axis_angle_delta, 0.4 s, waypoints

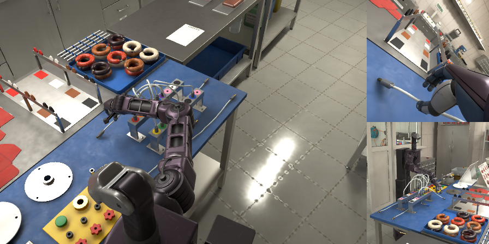R 551 -527 96, 10 -15 -98, 91 -39 16, 28, tips 13 19 104, 20 60 105, 5 60 105, -8 34 56, -18 33 50. Base. Camera -136 200 1077, 30 -62 -73, -90 -44 0

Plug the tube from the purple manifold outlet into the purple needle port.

position: 3.1 5.7 -3.3; rotation: -0.80 0.46 -0.38 17.5; gripper: 2.8; thumb: 0.0 0.0 0.0; index: 0.1 0.0 0.0; middle: 0.0 0.0 0.0; little: 0.0 0.0 0.0
base: 0.0 0.0 0.0
